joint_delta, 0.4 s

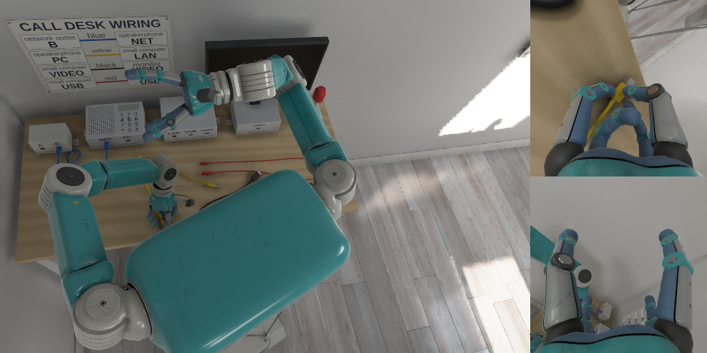R joints 84 30 -20 128 66 -64 134, 305 52 630, 27 96 -7, 96 -27 -4, 126, tips 0 -73 123, 72 0 123, 0 72 123, -72 0 123. L joints 83 15 -107 84 -75 74 -102, 307 75 16, -35 27 -90, -93 -1 36, 0, tips 0 17 121, 16 0 123, 0 17 79, -20 0 123. Torso joints 483. Base. Camera -116 159 1196, 30 -35 -89, -54 -83 15

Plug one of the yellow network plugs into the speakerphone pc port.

L431554558449573503342500t500495502i502500499m500500500r499500500 B500500500
